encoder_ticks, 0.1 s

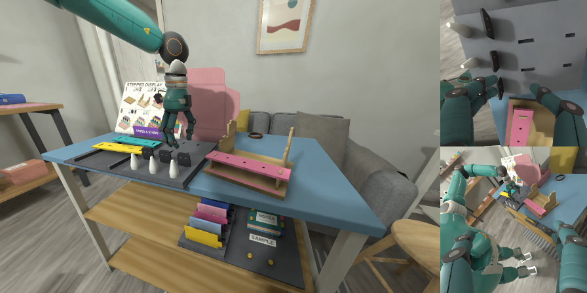R joints 70 62 -13 111 125 -82 97, 381 -94 413, -8 83 -55, 88 -20 -43, 126, tips 0 -75 146, 12 74 147, -12 74 147. L joints 93 100 -101 109 -82 65 44, 382 454 93, -2 2 -100, 95 32 -1, 53, tips 0 36 145, 12 -34 146, -12 -35 147. Torso joints 467. Base. Head 46 23. Camera 172 66 252, 64 66 -40, 72 -70 0
2849,2749,1899,3311,3466,1116,3147,126,0,-75,146,12,74,147,-12,74,147,3109,3186,897,3292,1113,2791,2550,53,0,36,145,12,-34,146,-12,-35,147,467,0,0,2048,2570,2314

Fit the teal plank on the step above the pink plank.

2848,2749,1898,3311,3466,1116,3147,126,0,-75,146,12,74,147,-12,74,147,3076,3236,898,3234,1143,2781,2440,54,0,36,145,12,-35,146,-12,-35,147,467,0,0,2048,2569,2314
